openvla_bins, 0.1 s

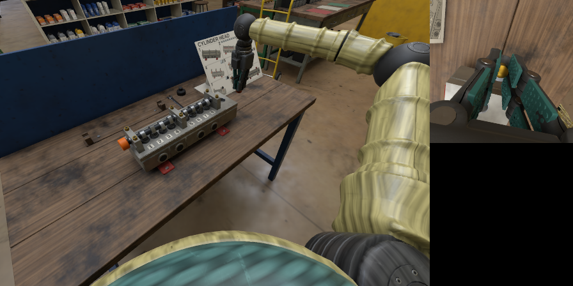R 114 -269 838, 0 67 74, 68 54 -50, 13. Base. Camera 571, 0 -68 -73

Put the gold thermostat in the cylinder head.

113 133 117 128 128 128 16 128 128 128
